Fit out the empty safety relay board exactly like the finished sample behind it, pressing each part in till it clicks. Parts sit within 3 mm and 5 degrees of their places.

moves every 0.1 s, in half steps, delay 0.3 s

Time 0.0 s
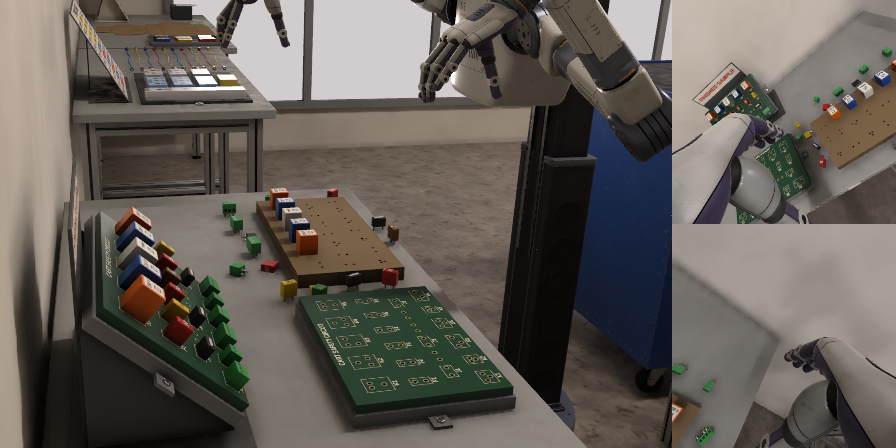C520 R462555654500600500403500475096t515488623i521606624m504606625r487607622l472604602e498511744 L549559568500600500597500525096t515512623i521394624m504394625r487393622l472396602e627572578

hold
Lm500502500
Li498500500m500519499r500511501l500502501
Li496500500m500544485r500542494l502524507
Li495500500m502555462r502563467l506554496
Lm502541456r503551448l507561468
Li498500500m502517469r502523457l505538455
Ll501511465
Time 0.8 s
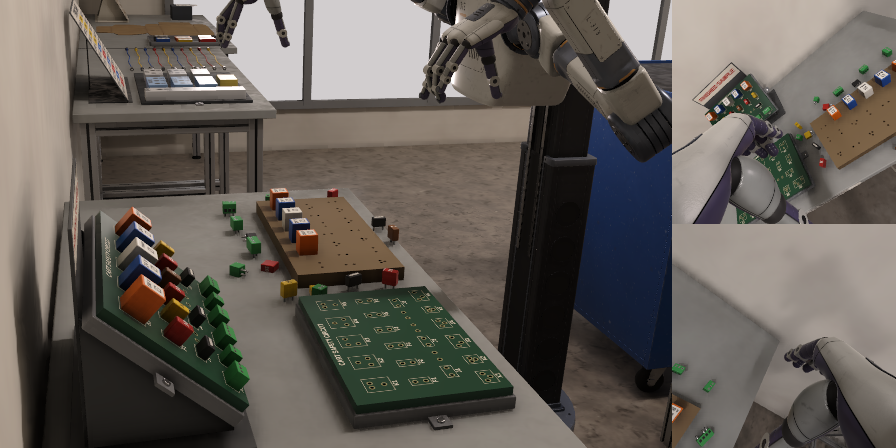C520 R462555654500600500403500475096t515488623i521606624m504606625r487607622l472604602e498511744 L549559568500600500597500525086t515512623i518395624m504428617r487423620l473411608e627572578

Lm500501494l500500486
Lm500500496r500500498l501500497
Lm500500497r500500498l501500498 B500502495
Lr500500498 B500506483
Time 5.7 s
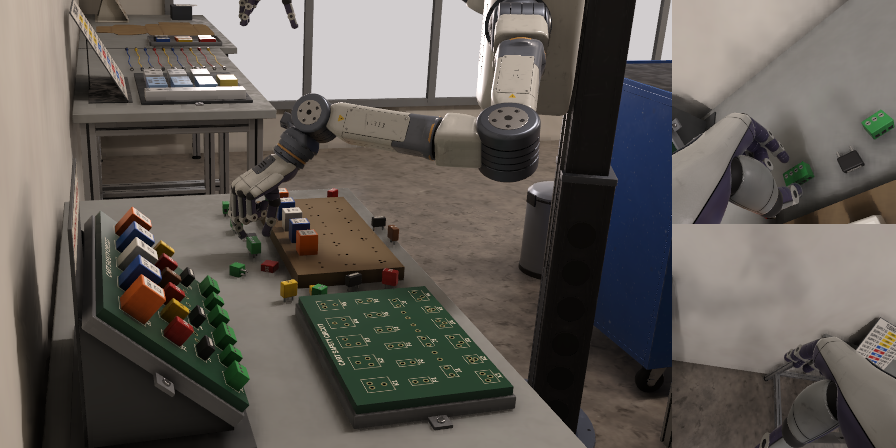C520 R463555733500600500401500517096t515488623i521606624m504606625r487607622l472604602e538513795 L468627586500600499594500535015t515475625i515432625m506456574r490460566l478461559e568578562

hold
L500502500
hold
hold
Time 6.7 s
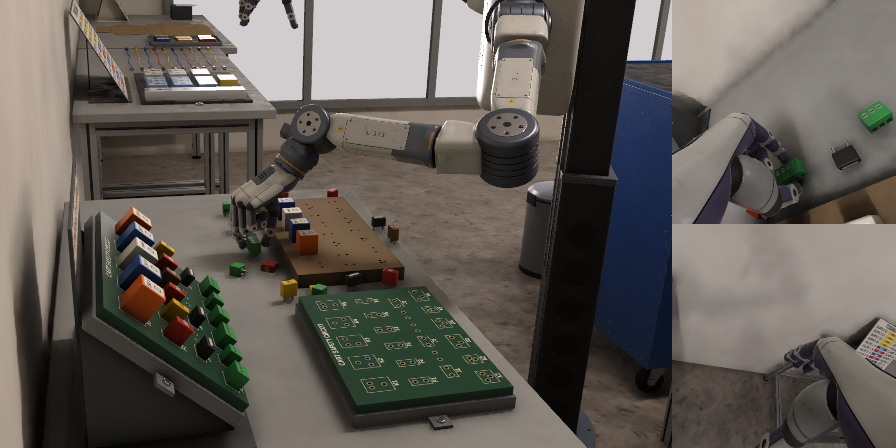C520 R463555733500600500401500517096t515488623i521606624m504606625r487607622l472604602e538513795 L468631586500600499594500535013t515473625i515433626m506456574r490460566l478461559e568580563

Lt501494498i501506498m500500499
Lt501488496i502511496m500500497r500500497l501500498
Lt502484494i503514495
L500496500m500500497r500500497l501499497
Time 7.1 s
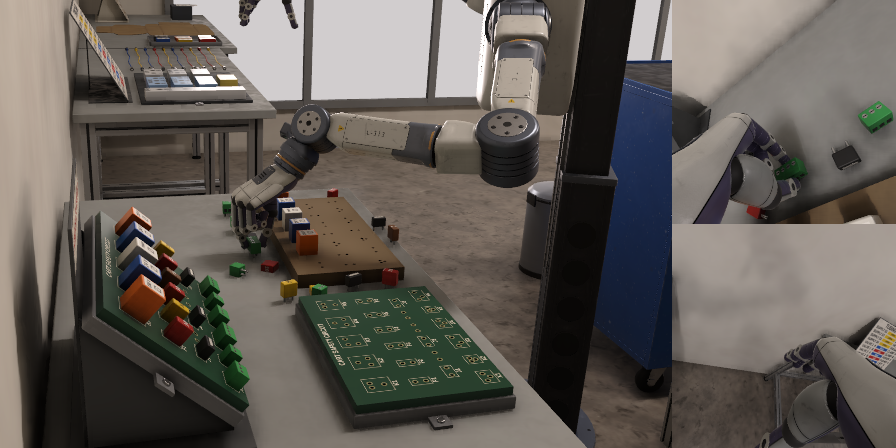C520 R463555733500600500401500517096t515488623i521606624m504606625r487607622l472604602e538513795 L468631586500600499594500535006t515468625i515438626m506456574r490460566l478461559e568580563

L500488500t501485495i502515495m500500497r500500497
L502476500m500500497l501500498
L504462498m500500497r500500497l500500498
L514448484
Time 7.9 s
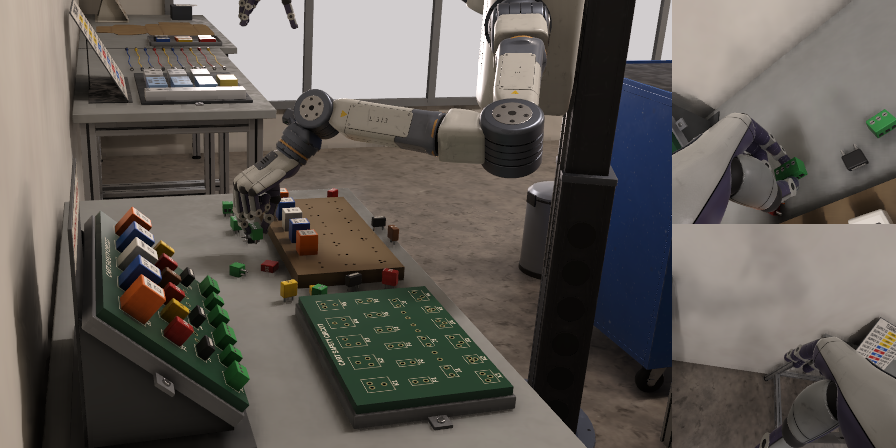C520 R462555733500600500401500517096t515488623i521606624m504606625r487607622l472604602e538513795 L469623585500600499594501535004t515466624i516439625m506456567r490460560l479460554e569575561

L576486410500502498500m500499498r500499498l500499498
L581494404500502498500
L583498403
L585498403500502500500m500500499r499498499
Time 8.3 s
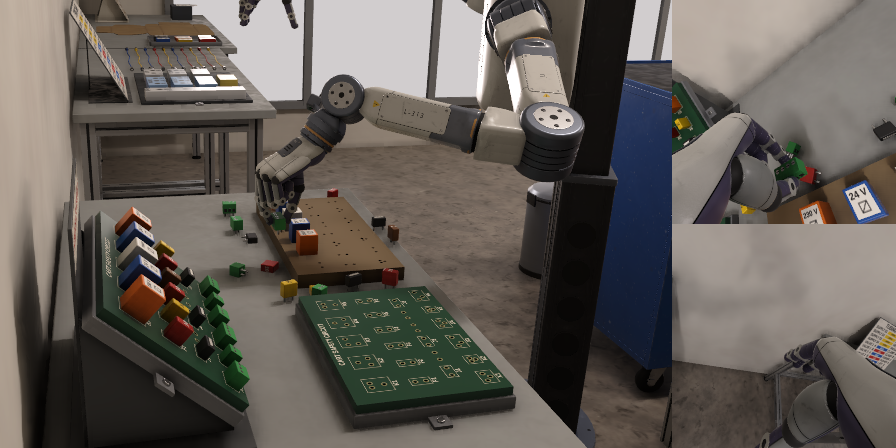C520 R463555733500600500401500517096t515488623i521606624m504606625r487607622l472604602e538513795 L481615572499600500594501534004t515466624i516439625m506456564r490459557l478459552e582576560

L581498406500504500500
L581500406
L581502406e555502518
L583502403500502500500
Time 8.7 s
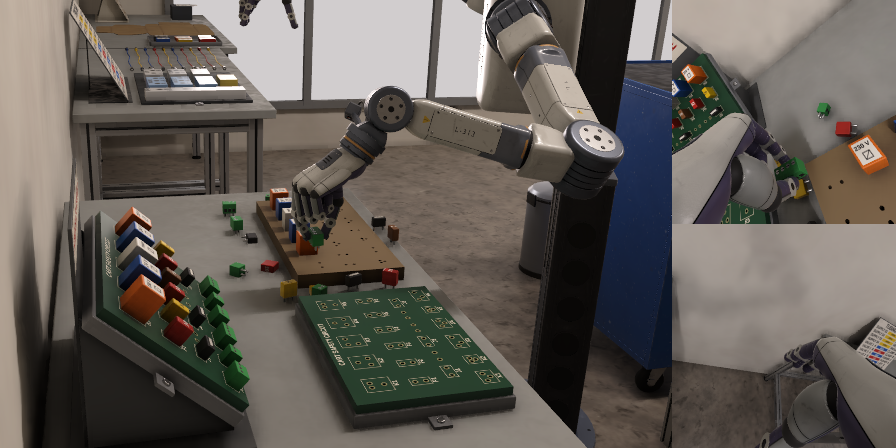C520 R463555733500600500401500517096t515488623i521606624m504606625r487607622l472604602e538513795 L497614553500600500595500532004t515466624i516439625m506455563r490457556l478459551e599584565

L583500403500504500500
L583500405
L581500406
L583500405500502498500
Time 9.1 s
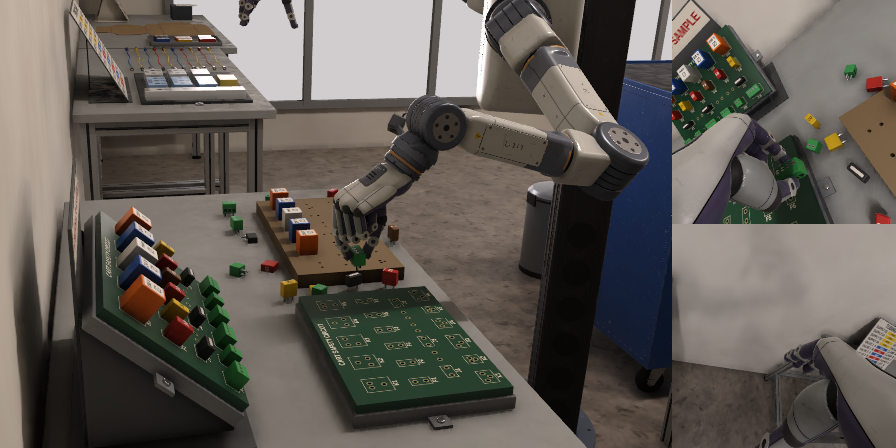C520 R463555733500600500401500517096t515488623i521606624m504606625r487607622l472604602e538513795 L513614535500600500595500530004t515466624i516439625m506455563r490457556l478459551e610585569

L579502408500504498500
L576504414
L565510424498502500500
L555516435498502500500
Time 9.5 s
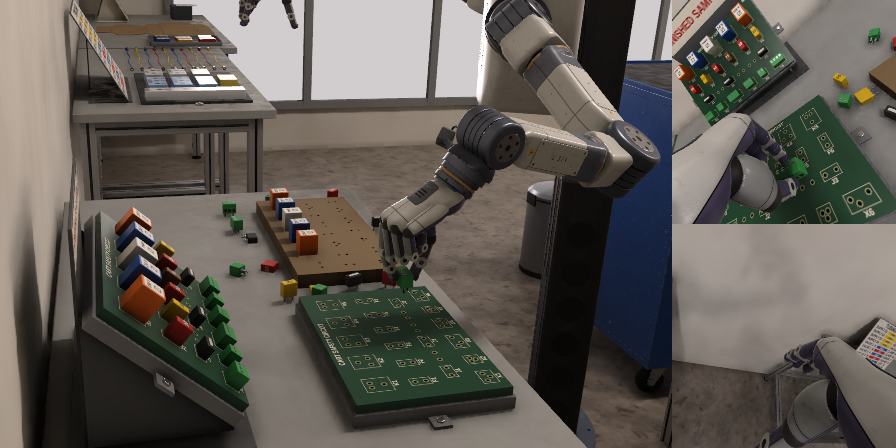C520 R463555733500600500401500517096t515488623i521606624m504606625r487607622l472604602e538513795 L529614516500600500596500529004t515466624i516439625m506455563r490457556l478459551e615585570

L542524451
L530528466
L516528482
L505522493
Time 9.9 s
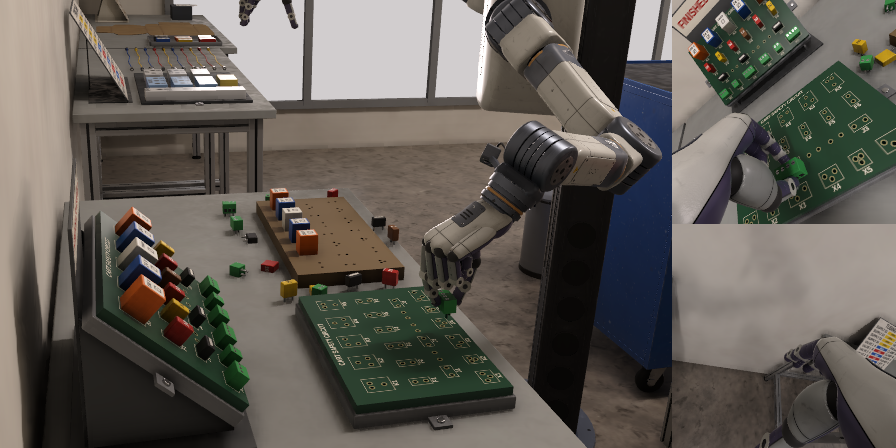C520 R463555733500600500401500517096t515488623i521606624m504606625r487607622l472604602e538513795 L541617502500600500596500527004t515466624i516439625m506455563r490457556l478459551e614583569

L502514498
hold
Lt503485496
hold
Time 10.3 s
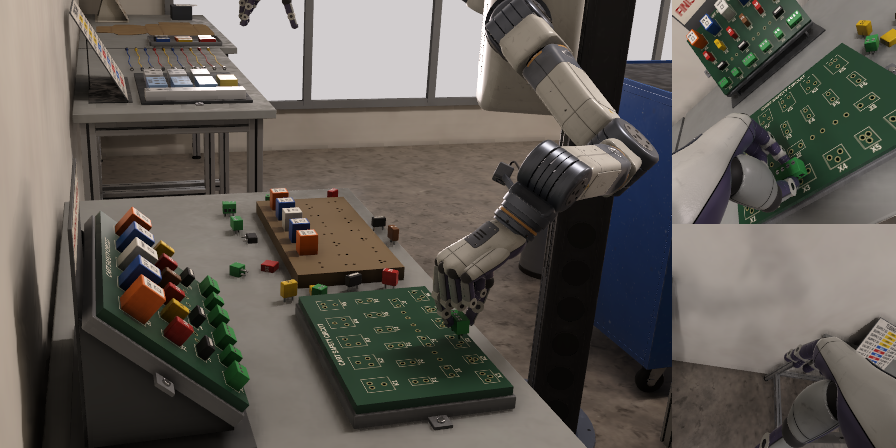C520 R463555733500600500401500517096t515488623i521606624m504606625r487607622l472604602e538513795 L544621499500600500596500527004t515466624i516439625m506455563r490457556l478459551e613584569

hold
L502502502500500502500
L502506502501496506500
L502510502501496508500
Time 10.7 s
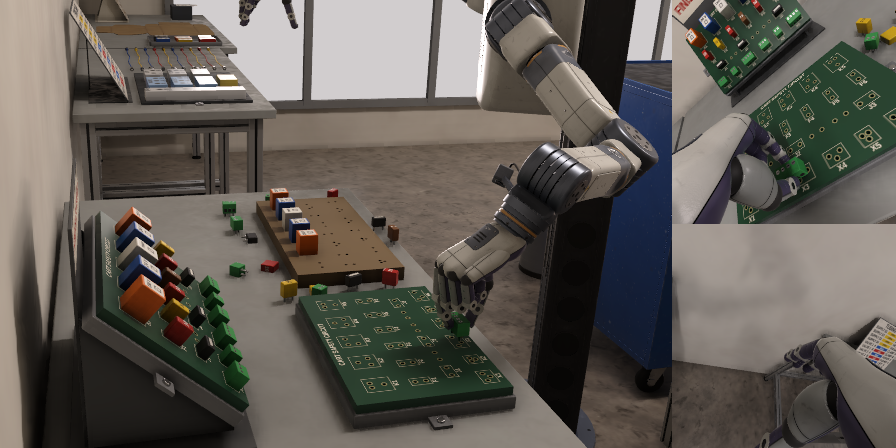C520 R463555733500600500401500517096t515488623i521606624m504606625r487607622l472604602e538513795 L544622499500600500596500527004t516466625i516439625m506455563r490457556l478459551e613584569

L502510502
L500510500
L500510500
L500508500
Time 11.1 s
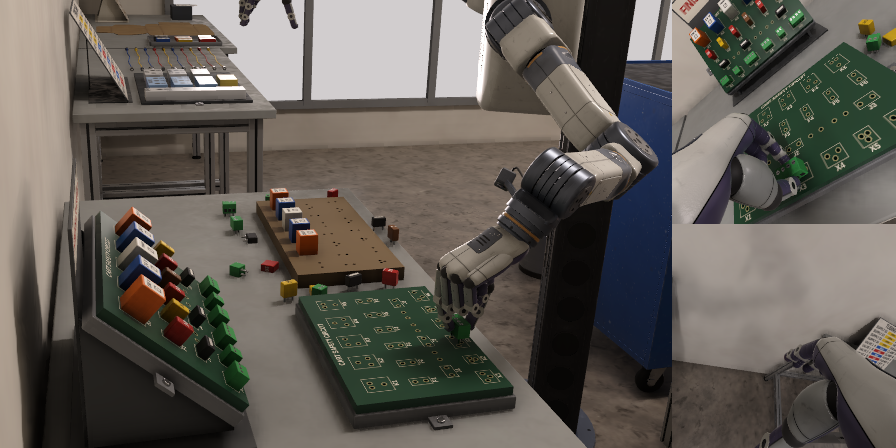C520 R463555733500600500401500517096t515488623i521606624m504606625r487607622l472604602e538513795 L544623499497600500596503529004t516466625i515439625m506455563r490457556l478459551e614585570

hold
hold
L500502500
L500498500
L500494500
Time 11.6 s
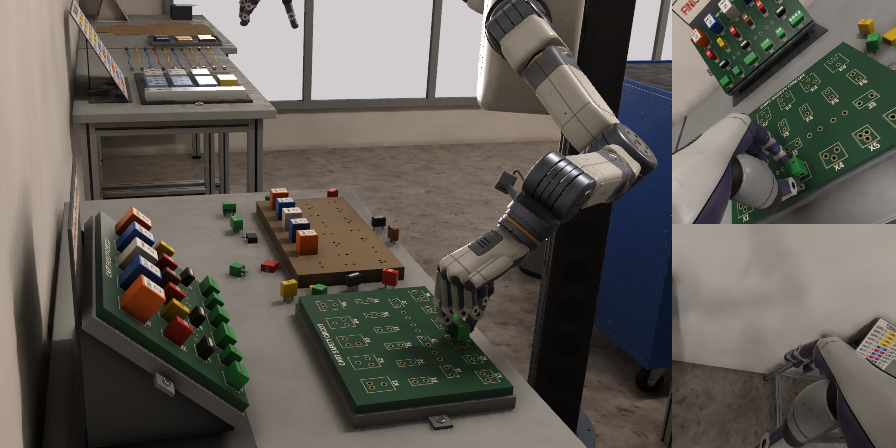C520 R463555733500600500401500517096t515488623i521606624m504606625r487607622l472604602e538513795 L544624499496600500596504528004t516466625i515439625m506455563r490457556l478459551e614586571

L500490500e506490497
L500490500
hold
L500498500
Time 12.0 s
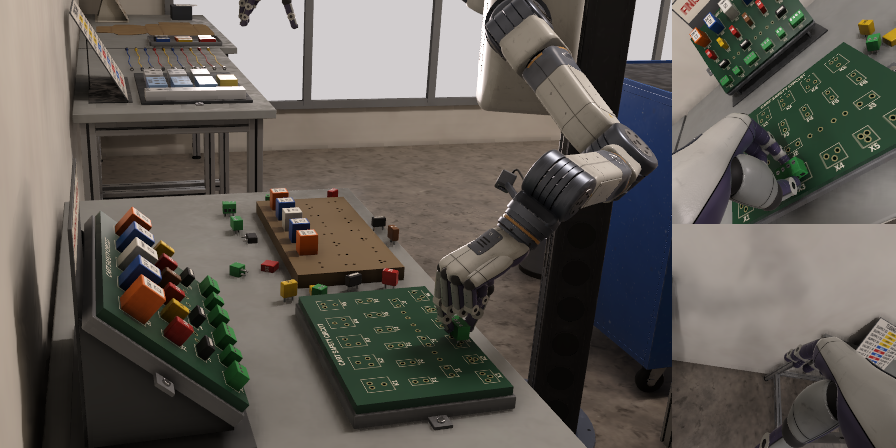C520 R463555733500600500401500517096t515488623i521606624m504606625r487607622l472604602e538513795 L544623499496600500596503529004t516467625i515439625m506455563r490457556l478459551e614586571

hold
Lt501485495
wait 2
L500502498500506498500
L500504496500510496500
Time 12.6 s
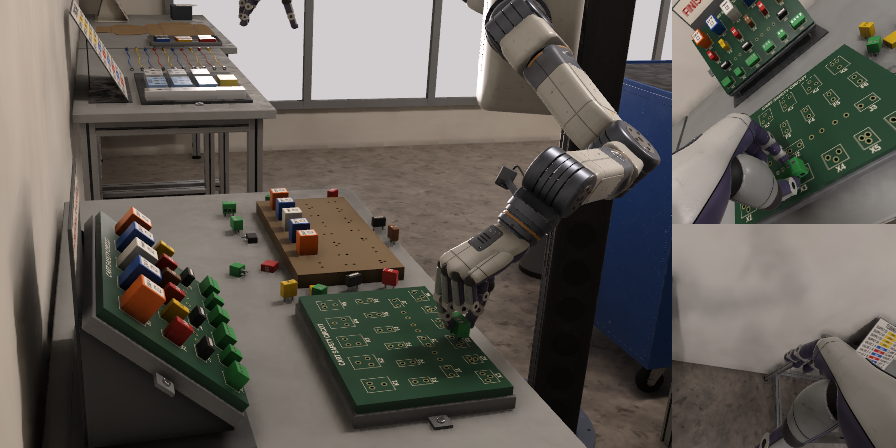C520 R463555733500600500401500517096t515488623i521606624m504606625r487607622l472604602e538513795 L544622499496600500596503529004t516467625i515439625m506455563r490457556l478459551e615585570

L500508496
L500510498
L500510500
L500508500
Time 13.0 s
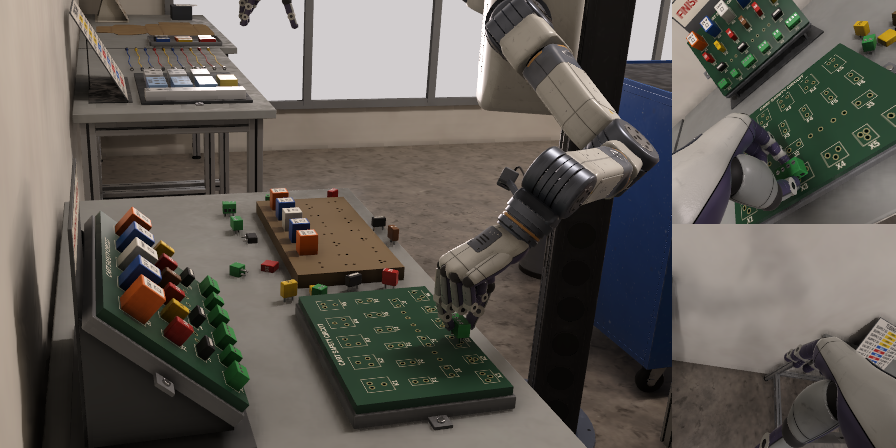C520 R463555733500600500401500517096t515488623i521606624m504606625r487607622l472604602e538513795 L544623499498600500597502525004t516466625i515439625m506455563r490457556l478459551e614584569

L500506500
hold
hold
hold
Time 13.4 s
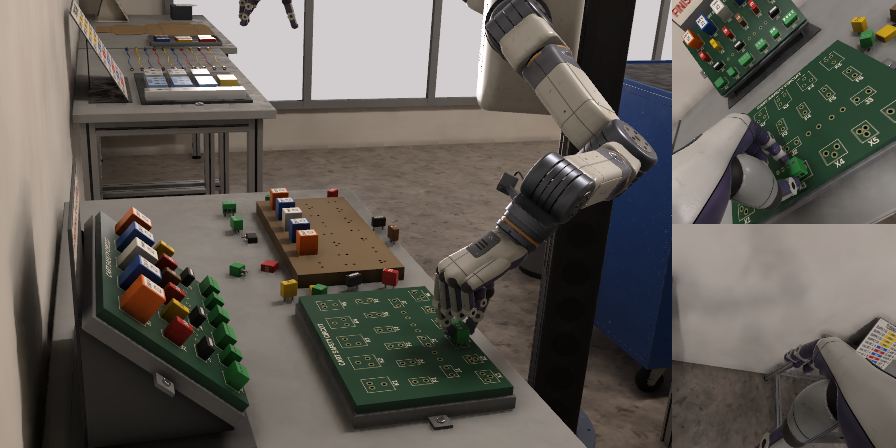C520 R463555733500600500401500517096t515488623i521606624m504606625r487607622l472604602e538513795 L544624499498600500597502524004t516466625i515439625m506455563r490457556l478459551e613584569

L500508500
L500514500
L500520500
L500518500
hold
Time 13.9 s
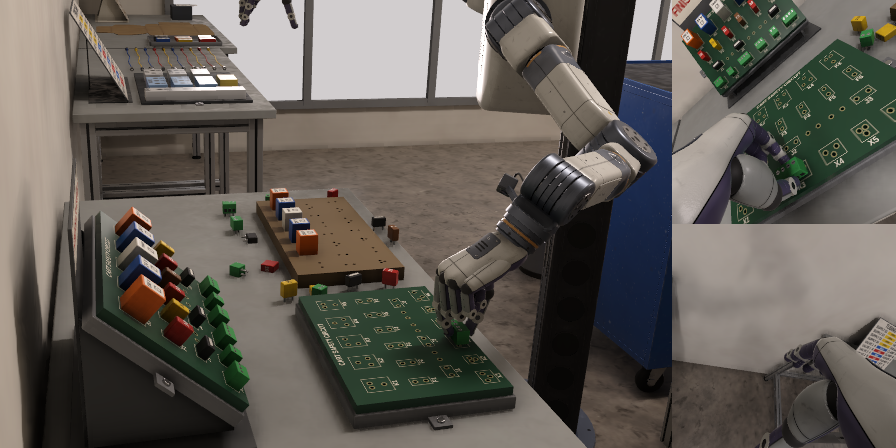C520 R463555733500600500401500517096t515488623i521606624m504606625r487607622l472604602e538513795 L544625498498600500597502524004t516466625i515439625m506455563r490457556l478459551e613585569

L502516498
hold
hold
L502504498t500486495i502514495
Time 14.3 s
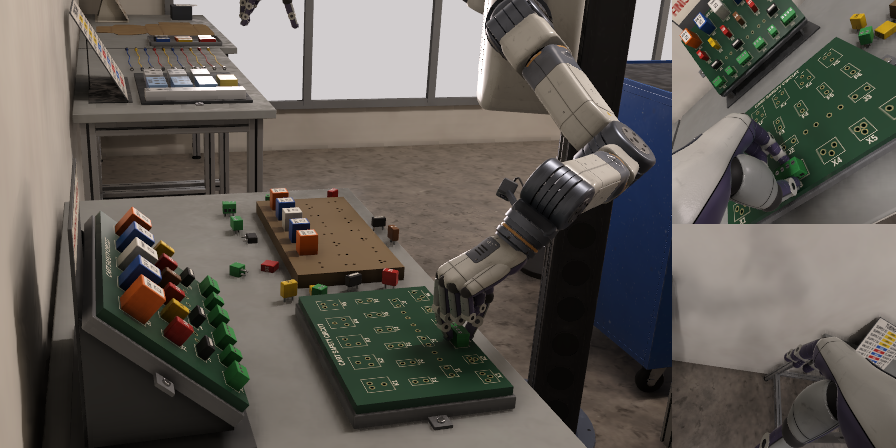C520 R463555733500600500401500517096t515488623i521606624m504606625r487607622l472604602e538513795 L544626499497600500597503524004t516467625i516440625m506455563r490457556l478459551e612585570

L502496498t500487496i502513496
L500494498i502512496
Lt500488496
Li502511497
Lt500488497
hold
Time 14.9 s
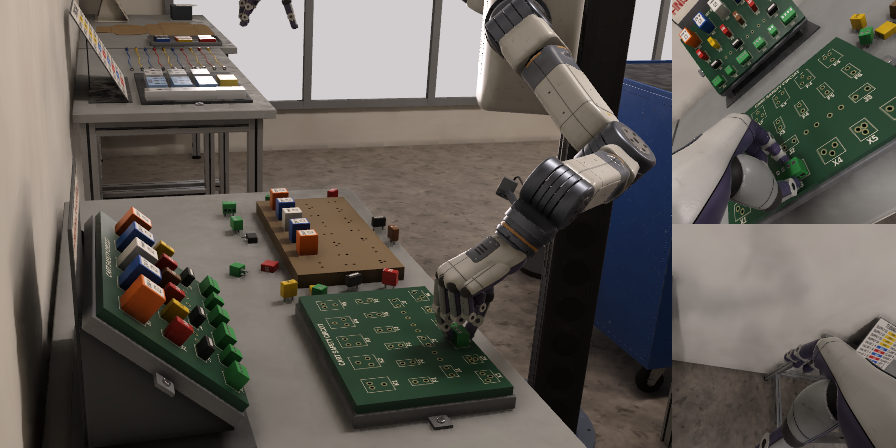C520 R463556733500600500401500517096t515488623i521606624m504606625r487607622l472604602e538513795 L544626499498600500597502524005t516467624i515439625m506455563r490457556l478459551e613585570

Lt500494498i501506498
L500498500t500500499i499500500
Lt500502500i500498500
Lt500504500i500496500
Lt500504500i500496500
Lm500500501
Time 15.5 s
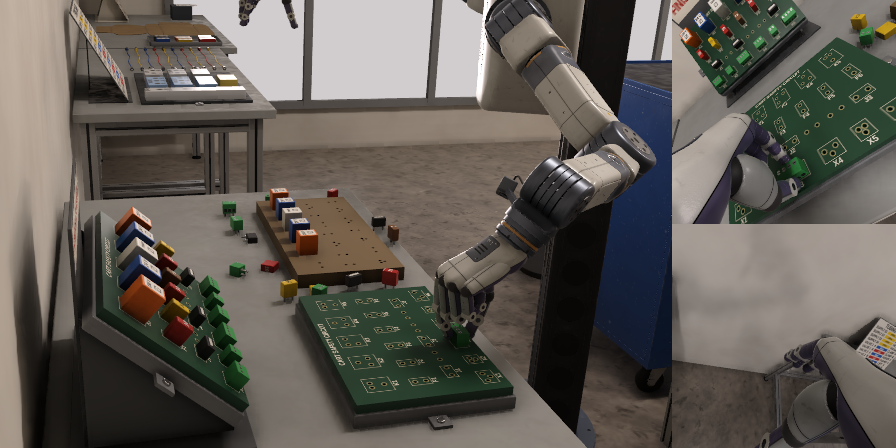C520 R463555733500600500401500517096t515488623i521606624m504606625r487607622l472604602e538513795 L544626498498600500597502524006t516468625i516439626m506455563r490457556l478459551e613585570

L500502500m500500502r500501502l501502503
Lm500503505r500502506l501502505
Lt499500500m500501507r500502504l500501504
L500498500m500500504r500501506l500500502
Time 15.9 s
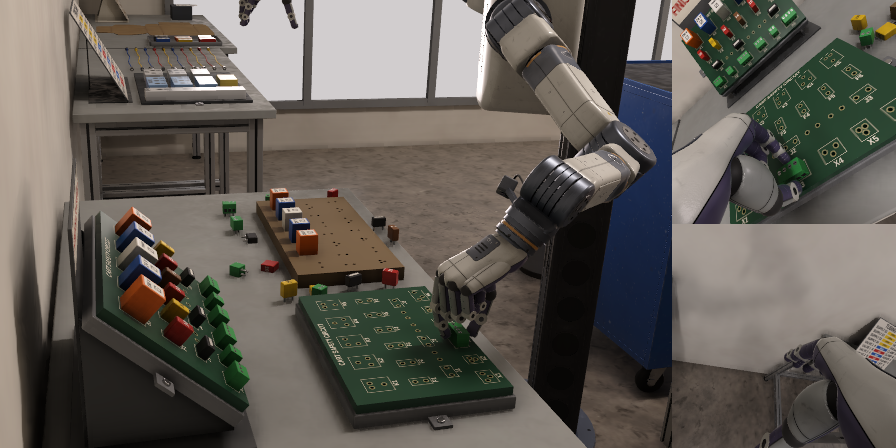C520 R463555733500600500401500517096t515488623i521606624m504606625r487607622l472604602e538513795 L544625498498600500597502524012t516472625i516435626m506455563r490457556l478459551e613585570

Lm500500503r500501505l500500502
Lm500500502
hold
Lm500500502r500500501l501500502
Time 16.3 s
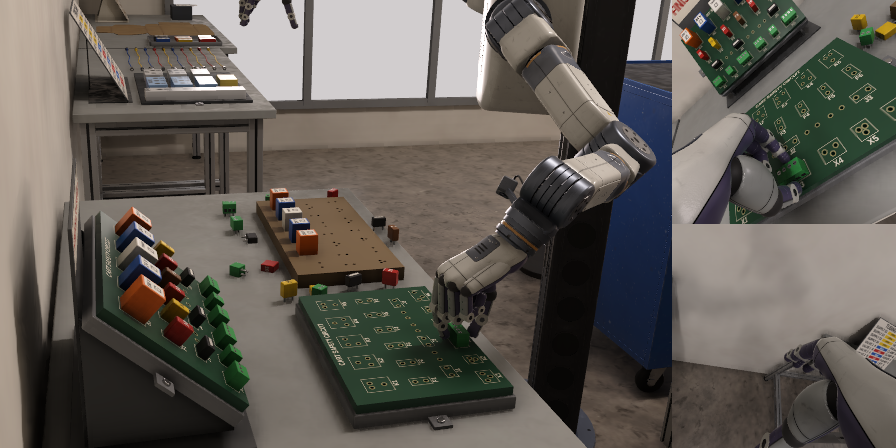C520 R463555733500600500401500517096t515488623i521606624m504606625r487607622l472604602e538513795 L544625498498600500597502524013t515473625i516434626m507457569r490459561l478460555e613585570

Lm500500502
L500496500t500505500i499495500m500500502
L498480504t500508500i499492500m500500502l500500501
L495462511m500499502
L480454537
L462458567
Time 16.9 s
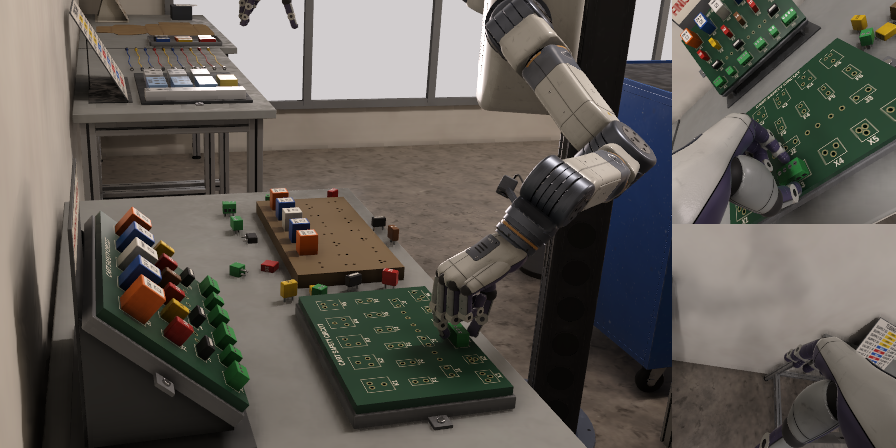C520 R463555733500600500401500517096t515488623i521606624m504606625r487607622l472604602e538513795 L544625498498600500597502524014t515474625i515433626m507457572r490460566l479461559e613585569

L447468593
L438480606
L435492613e518512516
L435496615502498500500
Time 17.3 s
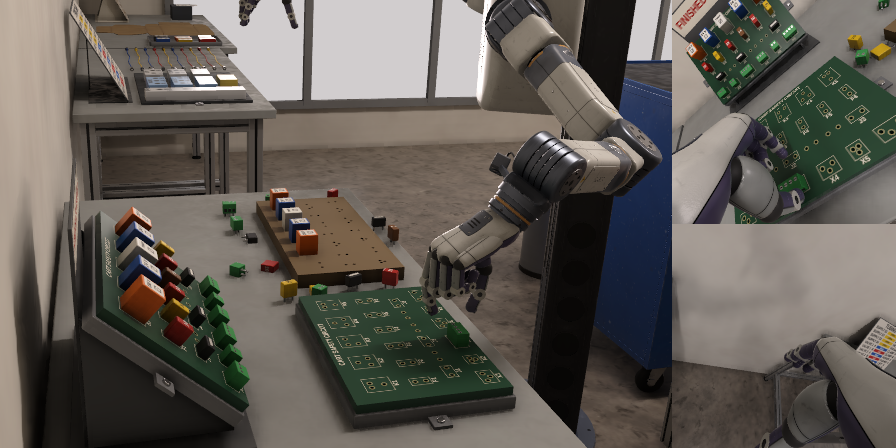C520 R463555733500600500401500517096t515488623i521606624m504606625r487607622l472604602e538513795 L541618505498600500597502524024t515480624i515426626m507456574r490460566l478461559e616584570

L435498613
L435498615
L435498613500500500500
L435498615
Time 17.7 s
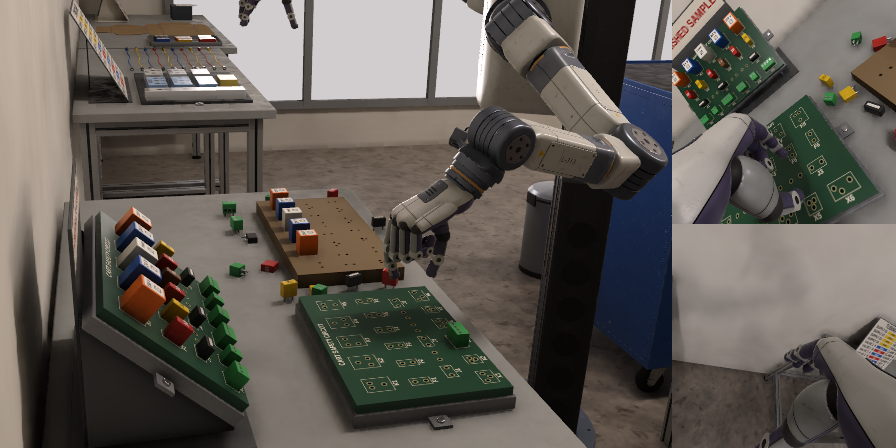C520 R463555733500600500401500517096t515488623i521606624m504606625r487607622l472604602e538513795 L529615526499600500597502525025t515481624i515426626m507456574r490460566l478461559e619587574

L435498613
L435498613
L435496613502500498500
L435496611
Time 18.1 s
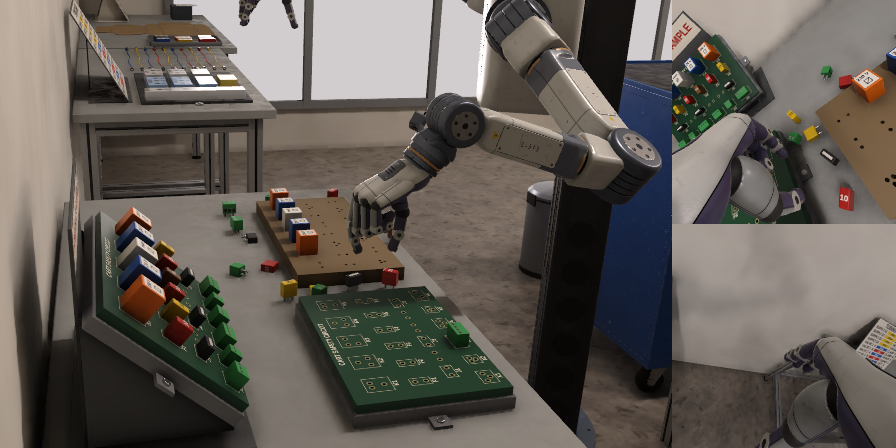C520 R463555733500600500401500517096t515488623i521606624m504606625r487607622l472604602e538513795 L518615545499600500597501525025t515481624i515426626m507456574r490460566l478461559e617589574

L435498611500498500500
L435498613e418482470
L437498612
L439496608
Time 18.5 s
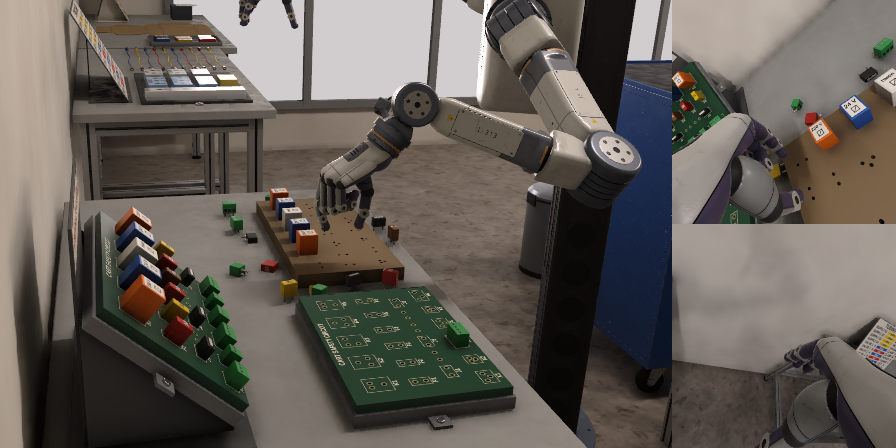C520 R463555733500600500401500517096t515488623i521606624m504606625r487607622l472604602e538513795 L504614570500600500597500526025t515481624i515426626m507456574r490460566l478461559e607589570

L444498600
L452498584
L465508561500498498500
L479516539
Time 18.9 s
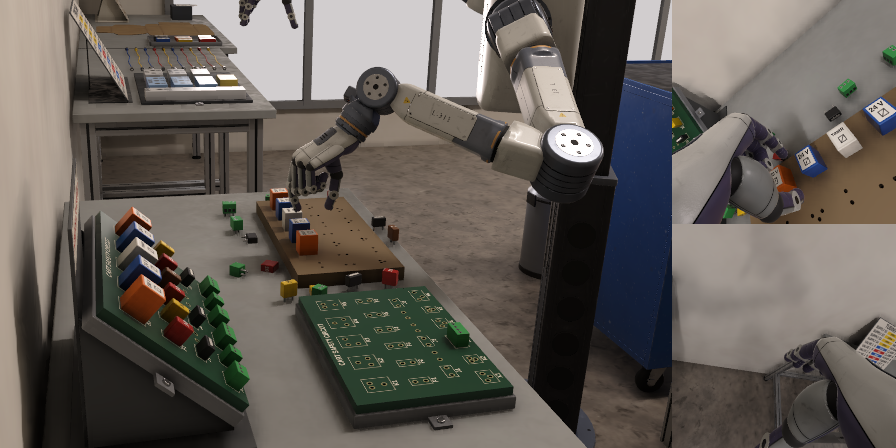C520 R463555733500600500401500517096t515488623i521606624m504606625r487607622l472604602e538513795 L492614591499600499596501526025t515481624i515426626m507456574r490460566l478461559e589585564

L490524521502500500500
L497524508
L500516502
hold
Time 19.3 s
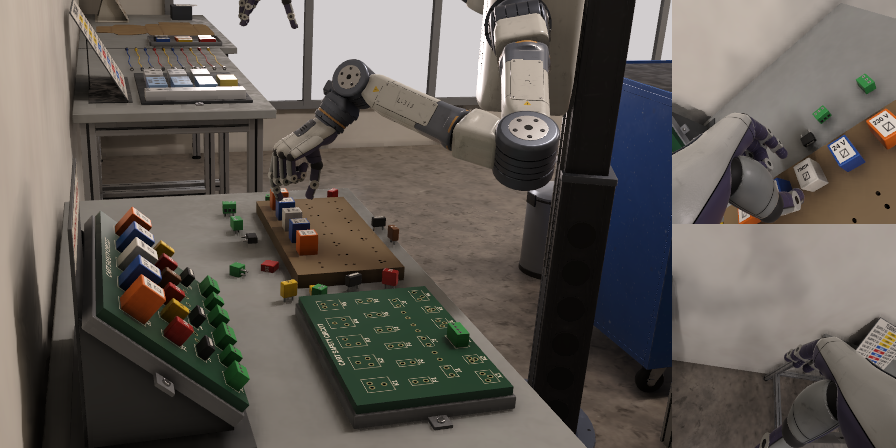C520 R463555733500600500401500517096t515488623i521606624m504606625r487607622l472604602e538513795 L484615604500600499596500527025t515481624i515426626m507456574r490460566l478461559e574581562

hold
hold
L498510500
L498520498
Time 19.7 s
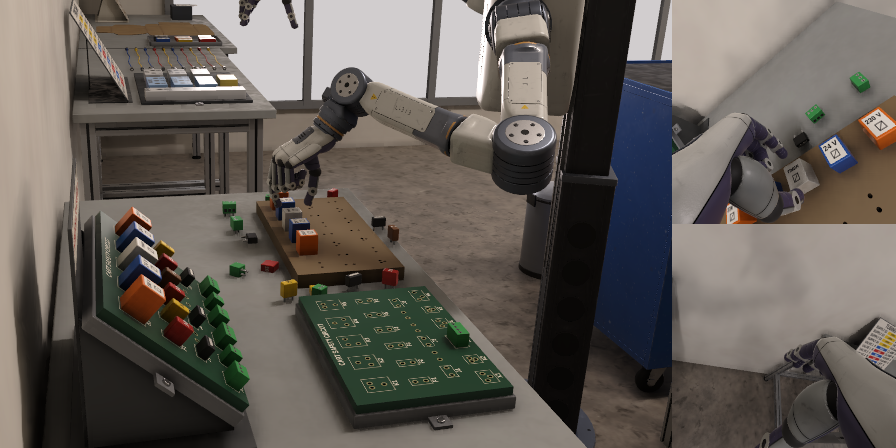C520 R463555733500600500401500517096t515488623i521606624m504606625r487607622l472604602e538513795 L484618605500600500596500527025t515481624i515426626m507456574r490460566l478461559e575582563

L500528498
L500528500
L500522500
L500516500e500498500
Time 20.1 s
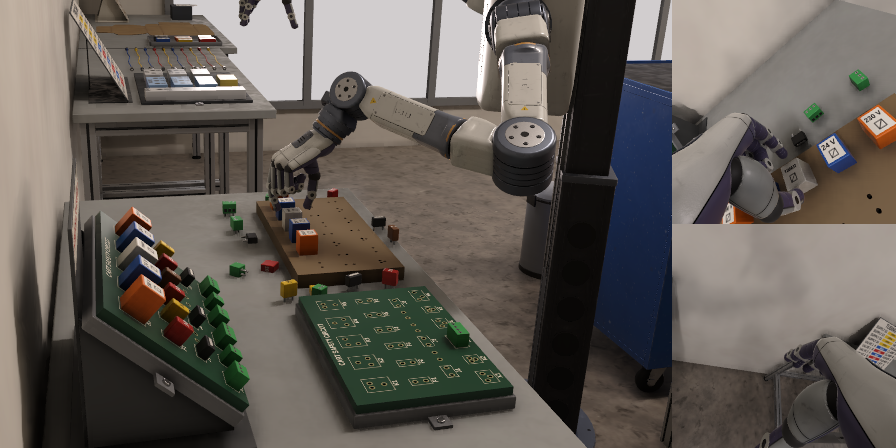C520 R463555733500600500401500517096t515488623i521606624m504606625r487607622l472604602e538513795 L483620605500600500596500527025t515481624i515426626m507456574r490460566l478461559e575583564

Le500494498
hold
hold
hold
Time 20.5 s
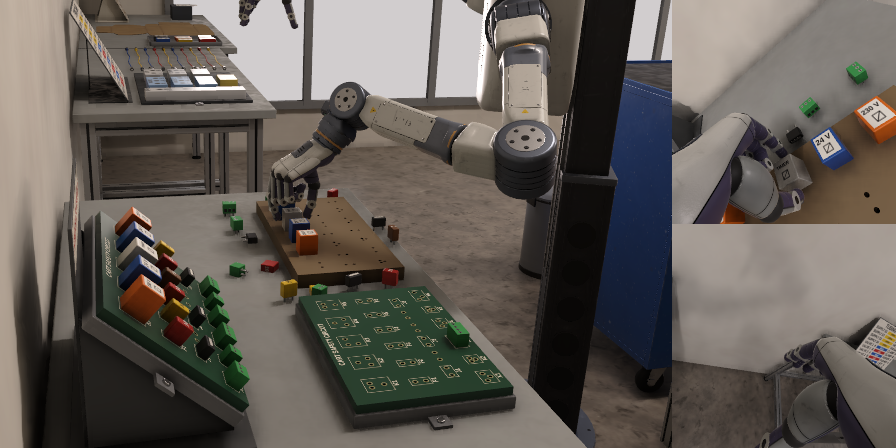C520 R463555733500600500401500517096t515488623i521606624m504606625r487607622l472604602e538513795 L483624605500600500596500527025t515481624i515426626m507456574r490460566l478461559e576585564

Lt500494500i500508500
hold
Lt500494500i500508499
Lt500498500
Lt500495499i501508498m500500499
Lt501489497i502513497m500500497r500500497l501500498
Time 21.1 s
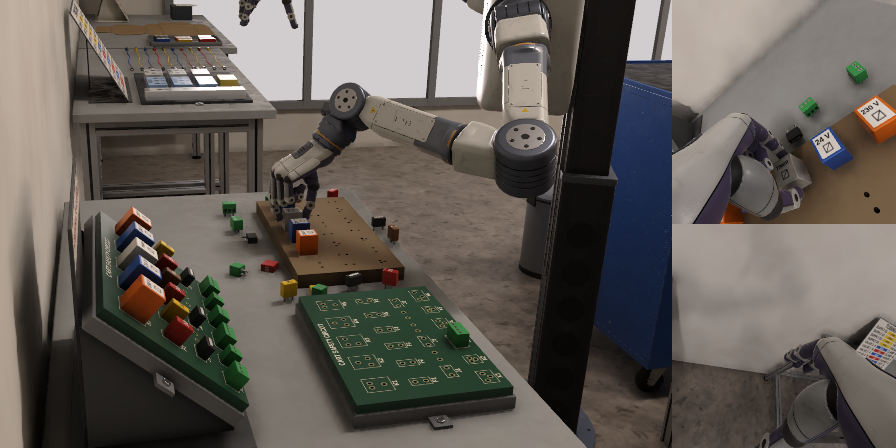C520 R463555733500600500401500517096t515488623i521606624m504606625r487607622l472604602e538513795 L483624605500600500596500527018t515477625i515431626m507456574r490460566l478461559e576584564

Lt502484496i503516496
Lm500500497r500500497l501499497
L500496500i502515496m500500497r500500497
L500488500t501485496m500500497l501500498
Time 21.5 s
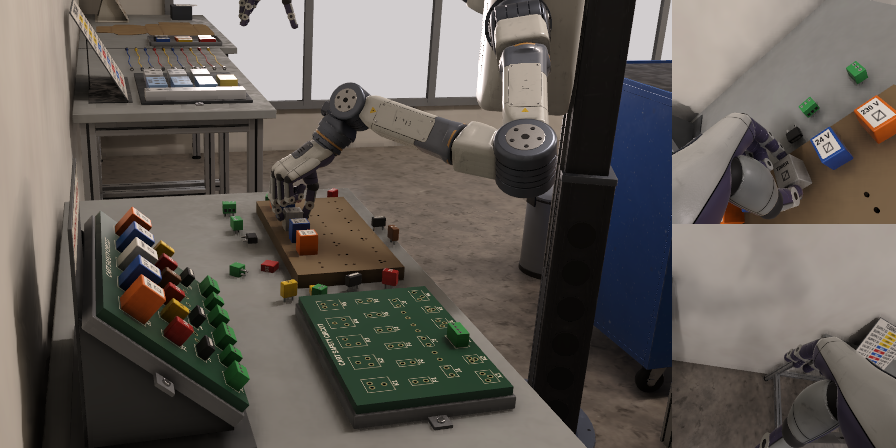C520 R463555733500600500401500517096t515488623i521606624m504606625r487607622l472604602e538513795 L483624605500600500596500527016t515476625i515433625m507456573r490460565l478461559e576584564

L500474500m500500497r500500497l500500498
L500460500
L503442490m500500497r500499497l500500498
L506426469
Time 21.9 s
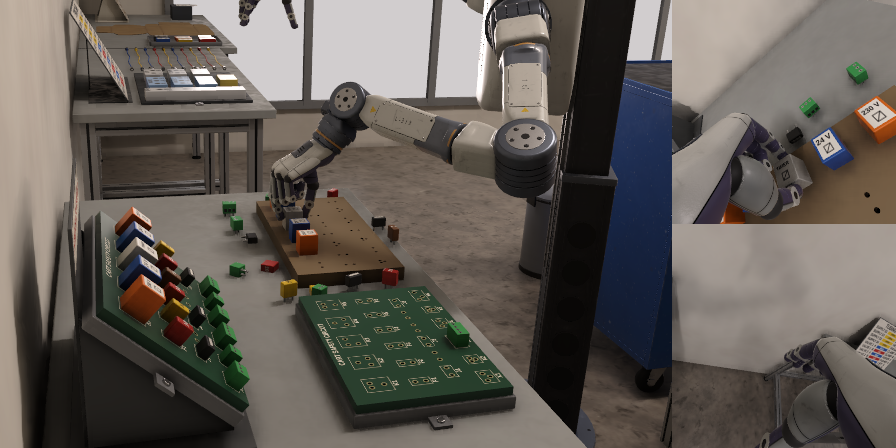C520 R463555733500600500401500517096t515488623i521606624m504606625r487607622l472604602e538513795 L483624605500600500596500527015t515475624i515434626m507456569r490460561l479460556e576584564

L513426440500502498500m500500497r500499498l500499498
L519438411
L527462388m500499498r500499498
L529482378
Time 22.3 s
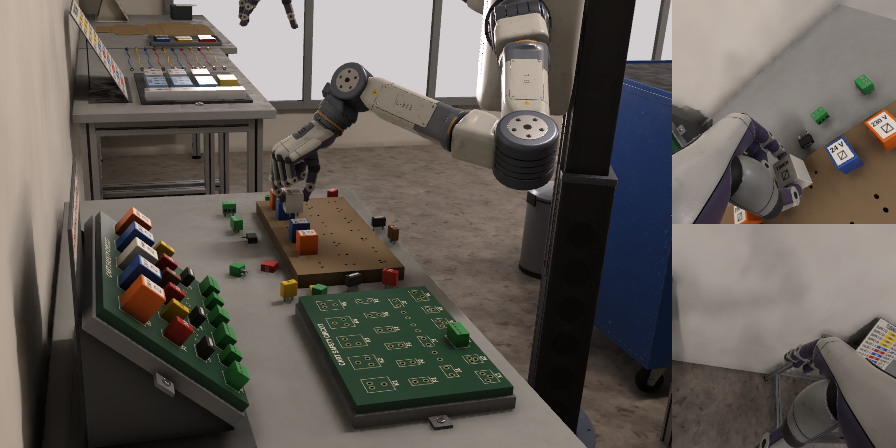C520 R463555733500600500401500517096t515488623i521606624m504606625r487607622l472604602e538513795 L484614603500600500596501527015t515475624i515434626m507456566r490459558l479460553e575579562

L529494376
L527498374m500500499r499499499l500499499
L527500374
L529500374
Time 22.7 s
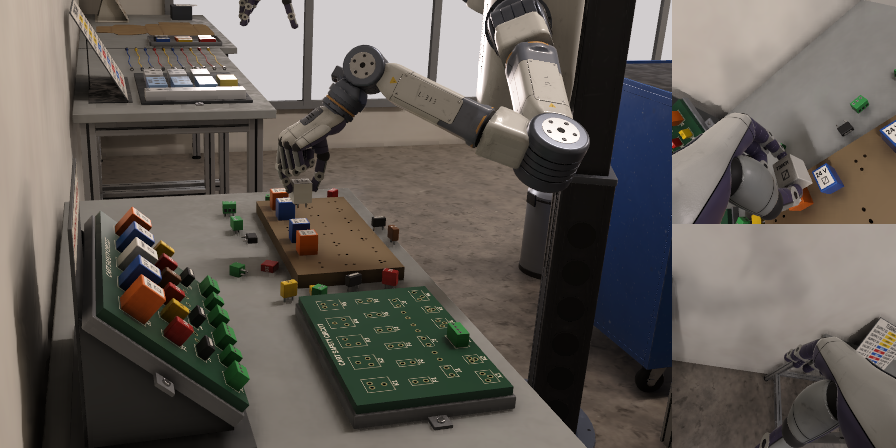C520 R463555733500600500401500517096t515488623i521606624m504606625r487607622l472604602e538513795 L488605584500600500597500526016t515475624i515434626m507455564r490458557l478459552e586582562

L529500376
L529500374
L527498376e505488493
L527498376e501484490
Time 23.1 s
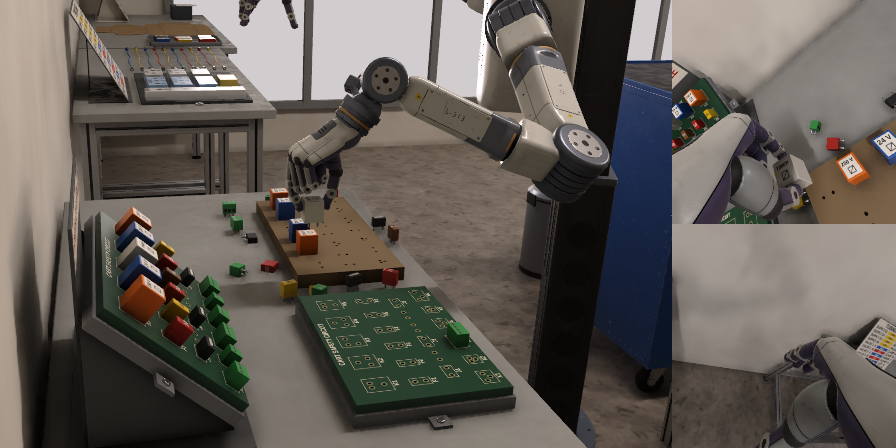C520 R463555733500600500401500517096t515488623i521606624m504606625r487607622l472604602e538513795 L494604559500600500597500526016t515475624i515434626m507455563r489458556l478458551e594586565

L527498376e493480489
L527500376e484478488
L527504378e478474485
L528512382e474472483
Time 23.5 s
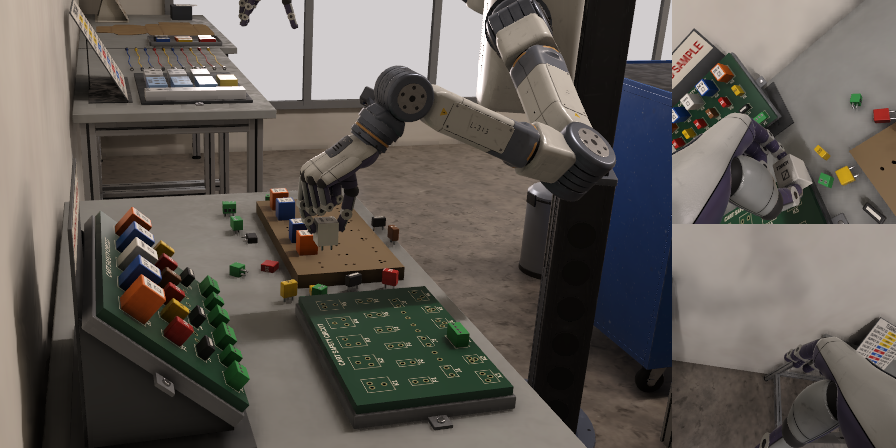C520 R463555733500600500401500517096t515488623i521606624m504606625r487607622l472604602e538513795 L499604535500600500597500526016t515475624i515434626m507455563r489458556l478458551e595584564

L525524392
L519536411
L514546436
L509552459
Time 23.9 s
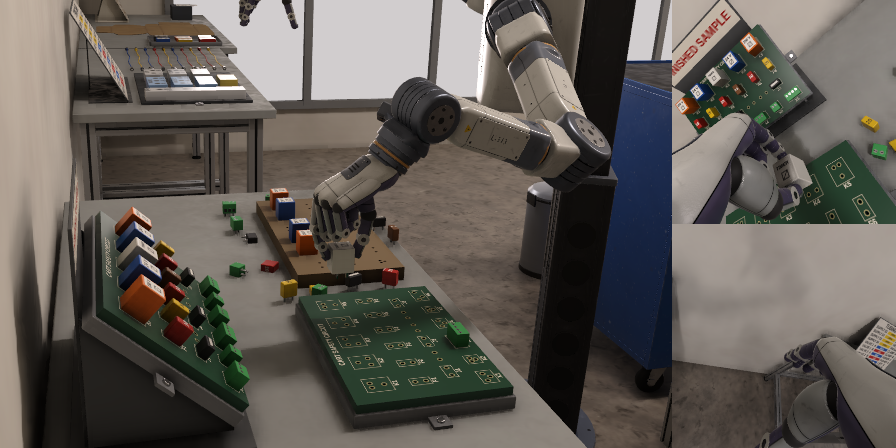C520 R463556733500600500401500517096t515488623i521606624m504606625r487607622l472604602e538513795 L505605511500600500597499526016t515475624i515434626m507455563r489458556l478458551e591580562

L505548477
L501536492
L500522498
hold
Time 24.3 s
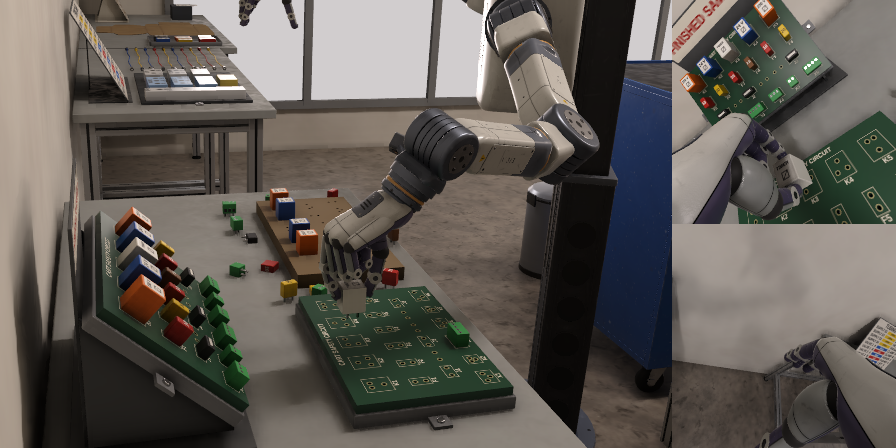C520 R463555733500600500401500517096t515488623i521606624m504606625r487607622l472604602e538513795 L508613497501600500597499526016t515475624i515434626m507455563r489458556l478458551e586577560

hold
hold
L500506502
L502512502500498500500
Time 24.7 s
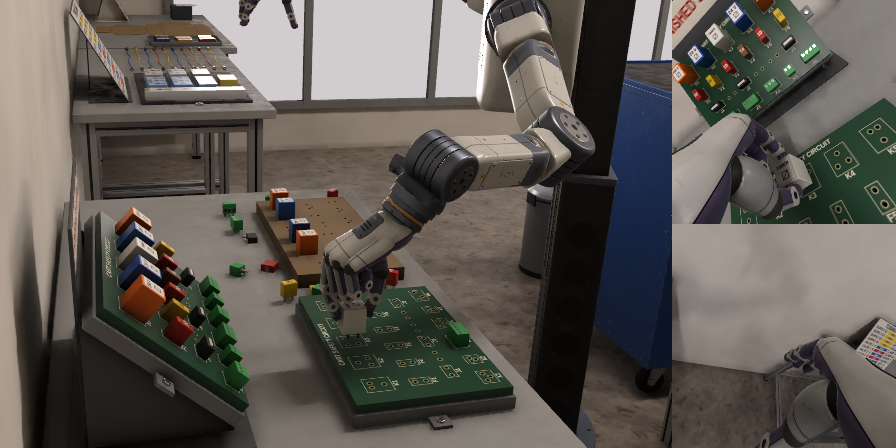C520 R463555733500600500401500517096t515488623i521606624m504606625r487607622l472604602e538513795 L508619496501600500597500526016t515475624i515434626m507455563r489458556l478458551e585578561

L502514502
L502510500
L500510500
L500512500
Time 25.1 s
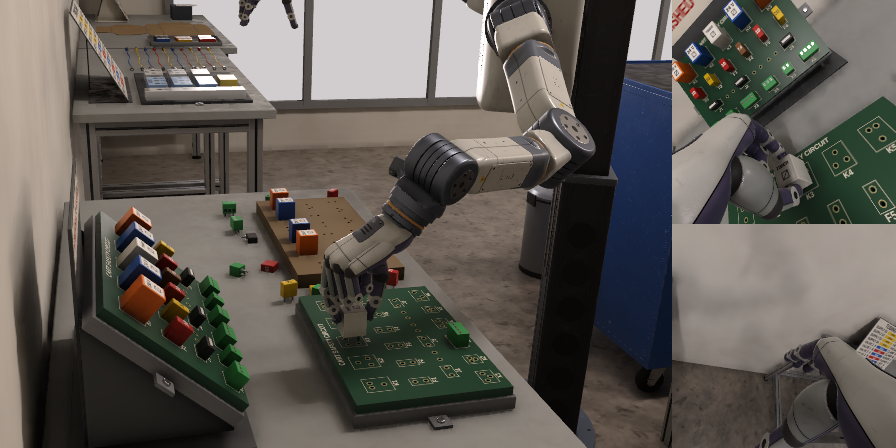C520 R463555733500600500401500517096t515488623i521606624m504606625r487607622l472604602e538513795 L508620496501600500596500527016t515475624i515434626m507455563r489458556l478458551e585579561

L500510500
hold
hold
L500514498t501482496i503518495r500499500
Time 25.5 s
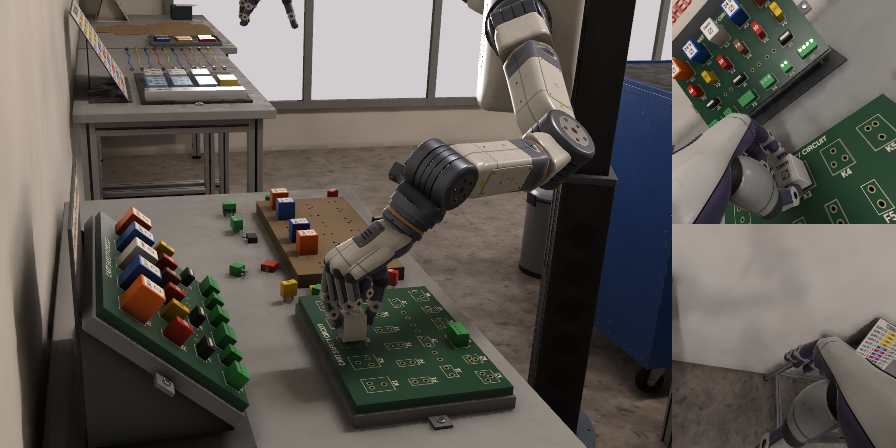C520 R463555733500600500401500517096t515488623i521606624m504606625r487607622l472604602e538513795 L508621496500600499596500527016t515475624i515434626m507455563r489458556l478458551e585580561

L500522498t502478493i504522492
L502532500t502477493i504523492
L502538500t502476493
L502534498
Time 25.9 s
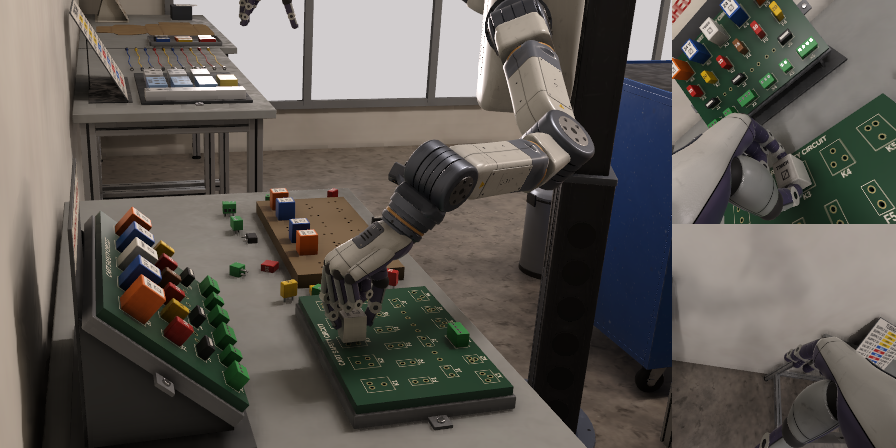C520 R463555733500600500401500517096t515488623i521606624m504606625r487607622l472604602e538513795 L508622496500600499596500527016t515475624i515434626m507455563r490457556l478458551e585580561

L502530498t502477493
hold
hold
hold
